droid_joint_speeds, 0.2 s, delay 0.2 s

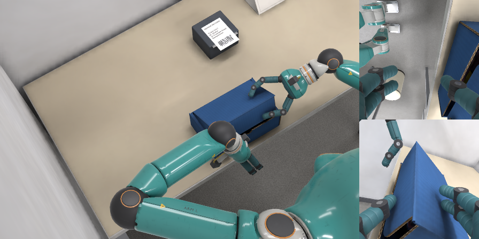R joints 37 34 -17 111 -92 62 -156, 452 -16 932, 14 93 -35, 93 0 37, 61, tips 0 -41 146, 12 36 147, -12 38 147. L joints 94 73 -81 134 -88 58 81, 341 107 908, -2 -34 -94, 100 0 -2, 60, tips 0 39 145, 12 -38 147, -12 -37 146. Torso joints 452. Base. Camera -159 493 2315, 44 -18 -88, -52 -85 -9

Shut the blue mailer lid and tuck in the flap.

[0.11, 0.08, -0.09, 0.07, -0.07, 0.18, 0.63, 0.68, 0.000, 0.005, 0.000, 0.000, 0.000, 0.000, 0.000, -0.005, 0.000, 0.00, 0.00, 0.00, 0.01, -0.01, 0.00, 0.01, 0.53, 0.000, 0.000, 0.000, 0.000, 0.000, 0.000, 0.000, 0.000, 0.000, 0.000, 0.000, 0.000, 0.00]
